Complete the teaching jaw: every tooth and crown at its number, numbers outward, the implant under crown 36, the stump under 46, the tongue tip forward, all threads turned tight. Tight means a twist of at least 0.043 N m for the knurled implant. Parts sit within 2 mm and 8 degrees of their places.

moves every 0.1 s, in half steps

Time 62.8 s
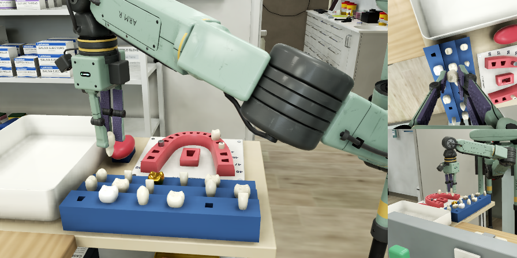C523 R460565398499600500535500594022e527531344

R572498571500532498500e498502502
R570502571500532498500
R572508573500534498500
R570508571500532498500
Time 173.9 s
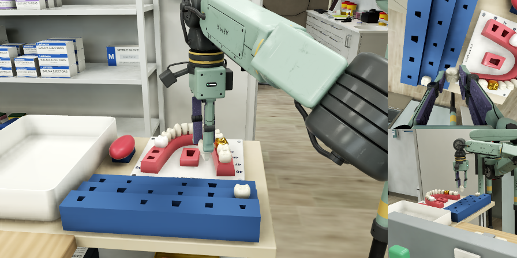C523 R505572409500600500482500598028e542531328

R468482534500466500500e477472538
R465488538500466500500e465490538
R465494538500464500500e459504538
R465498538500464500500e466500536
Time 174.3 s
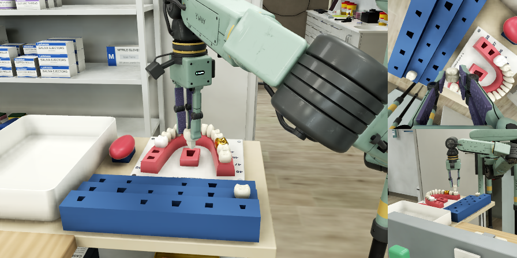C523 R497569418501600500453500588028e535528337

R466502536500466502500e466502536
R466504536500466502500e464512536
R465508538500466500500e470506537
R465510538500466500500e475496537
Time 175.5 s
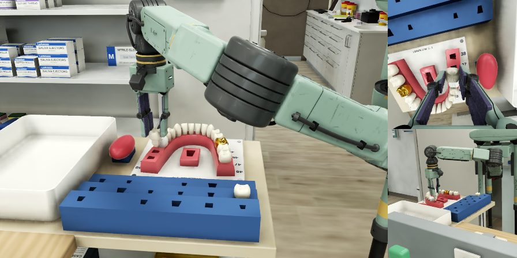C523 R477579440500600499405501532028e517531361

R496518504502486500500
hold
R500500500500500500500
hold
hold
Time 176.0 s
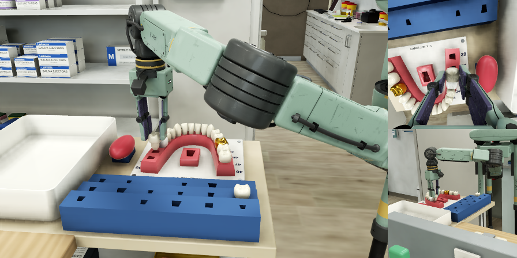C523 R476581440500600500404500526028e517532361

hold
R500512502
R500524502
R500530502
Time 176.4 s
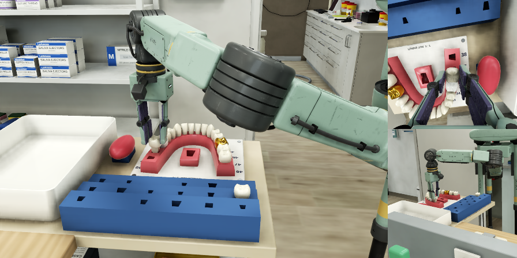C523 R476584440500600500404500527028e517533360

R500526500
R500518500
R500512500
hold
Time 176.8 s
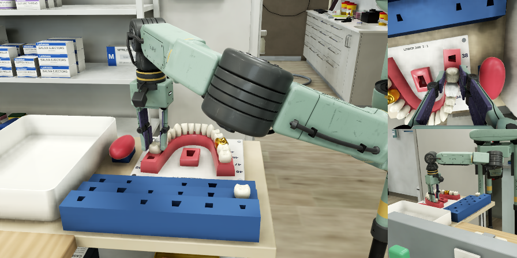C523 R476588440500600500404500526028e516534360

R500504500
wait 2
R500504500500500500510
R500504500500500500509
hold
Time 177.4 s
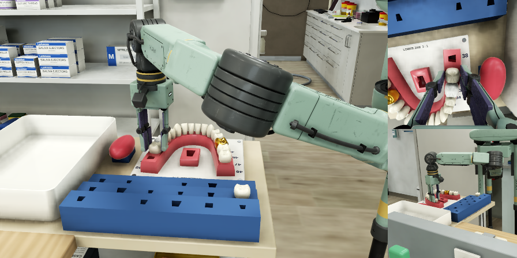C523 R476588440500600500404500527036e516534360

hold
hold
hold
R502480500500506500500
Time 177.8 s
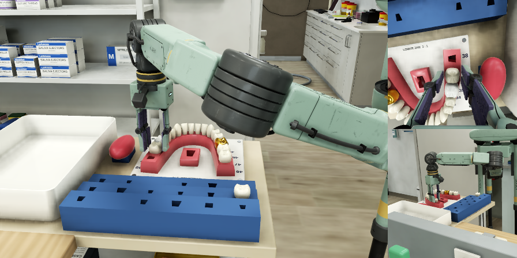C523 R476588440500600500404500527037e516534360

R504458496500512500495
R514450484500522500500
R526456471500532500500
R537466460500536500500
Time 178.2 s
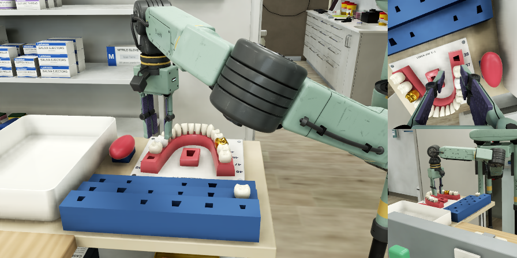C523 R480578436500600500411499545032e519531357

R542476453500536500500e524506452
R546486449500536500500e524512448
R546492451500536498500e524514448
R546496451498536498500e526514451
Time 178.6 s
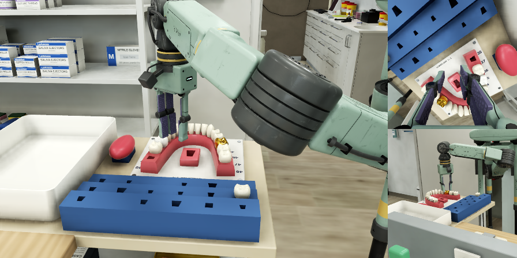C523 R490575425499600501426499568032e525533345

R544498451498534498500e528516453
R546500449498534498500e530520451
R546502449500536498500e530526451
R546504449500536498500e530530451
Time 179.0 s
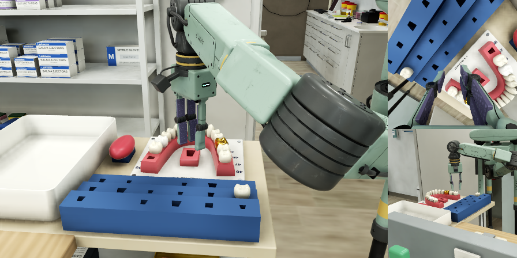C523 R500575414500600501447499585032e531537334

R546504447498536500500e542514453
R546506449498534500500e552502454
R546508451500534498500e551508456
R546510451500536498500e557504456
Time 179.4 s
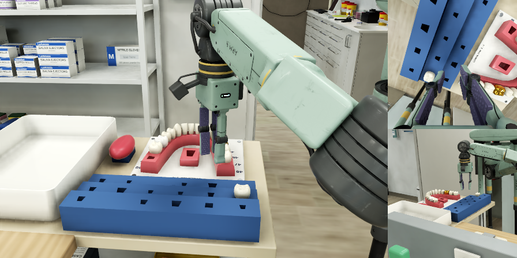C523 R510576403499600501471499596032e542540323

R544512451498536498500e559504459
R544514451498536498500e565502461
R542518455500536498500e563510463
R532524466500534500500e549512474
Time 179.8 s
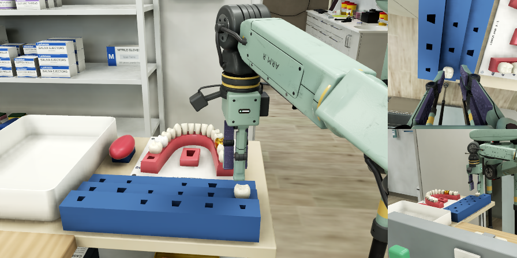C523 R520580392500600500499500600032e556542314

R518528480500532500500e534506484
R507518491500520498500e519500492
R502506496
hold
hold
